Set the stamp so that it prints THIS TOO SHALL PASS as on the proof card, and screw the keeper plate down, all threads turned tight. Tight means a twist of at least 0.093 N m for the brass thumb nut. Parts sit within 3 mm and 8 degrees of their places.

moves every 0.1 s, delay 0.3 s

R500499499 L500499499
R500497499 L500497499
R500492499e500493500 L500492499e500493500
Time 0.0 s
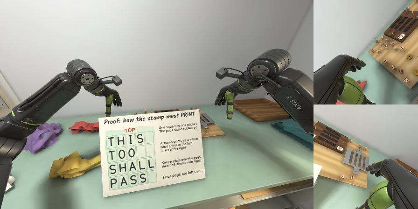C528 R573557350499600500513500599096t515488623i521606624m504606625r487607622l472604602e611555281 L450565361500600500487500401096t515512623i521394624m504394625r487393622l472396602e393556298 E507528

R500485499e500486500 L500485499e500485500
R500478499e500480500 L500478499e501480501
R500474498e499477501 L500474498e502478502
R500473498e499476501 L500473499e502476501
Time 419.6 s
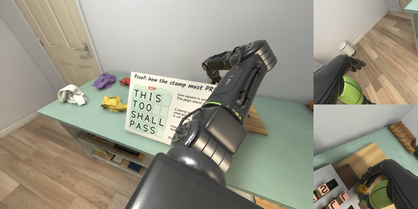C540 R601601405498600501600502496016t513530624i525561625m506562625r490542557l478542551e573526333 L357560234500600500586500449096t515512623i521394624m504394625r487393622l472396602e393552158 E440540

R499496499500472500500t500493500i500509500m500507500r500500502l500499501
R499497499501464501500t501494500i499508500r499500504l501497503
R500498499500457501500t501498500m500504500r499499503l501497504
R500499499500454500500i499501500r500499506l500499505
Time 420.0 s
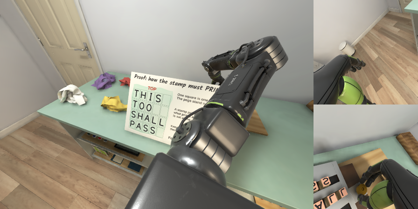C540 R601601405498600501598502519023t513526624i525564626m506565625r491542557l478542551e575523330 L357560234500600500586500449096t515512623i521394624m504394625r487393622l472396602e393552158 E440540

R499499499501457500500t501501500l500500504
R499499499501460500500r500500504l500500502
R499499500500463500500r500500502l500500502
R500499500500465500500
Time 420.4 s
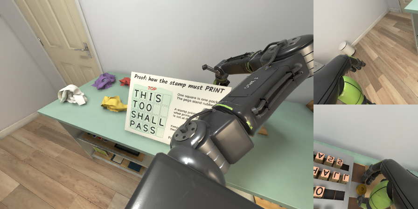C540 R601600405498600500567501574032t514523624i524571626m506570625r490540563l479539556e583521318 L357560235500600500586500449096t515512623i521394624m504394625r487393622l472396602e393552158 E440540

R500499499500465500500r500500501
R500499499500464500500
R499500499500464499500l501500501
R498501499501464499500
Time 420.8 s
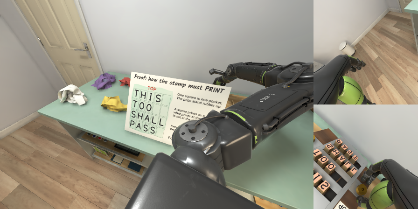C540 R601600405497600500511500599032t515523624i524570626m506570625r490540566l478539559e595538307 L357560235500600500586500449096t515512623i521394624m504394625r487393622l472396602e393552159 E440540

R498501500501467500500
R498501500500473500500
R498500500500482499500
R499499499
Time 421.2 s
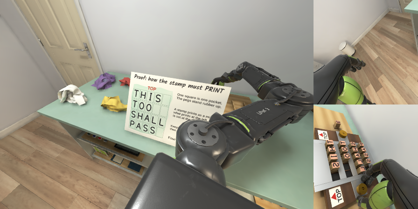C540 R601601405497600501459498591032t515523624i524570626m506570625r490540566l479539560e594553313 L357560235500600500586500449096t515512623i521394624m504394625r487393622l472396602e393552158 E440540

hold
R500498499500500500500
hold
hold
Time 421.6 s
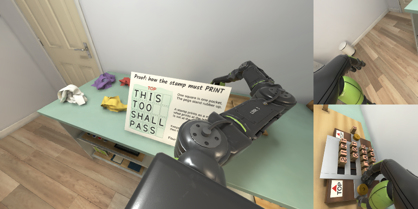C540 R601601405498600501445498584032t515523624i524570626m506570625r490540566l479539560e592555317 L357560234500600500586500449096t515512623i521394624m504394625r487393622l472396602e393552158 E440540

R498499500500501499500t500505500i500494500m500495500
R499499499500503499500
R500499499500506500500t500505500i500494500m500495500
R499499499500509500500t500505500i500494500m500495500
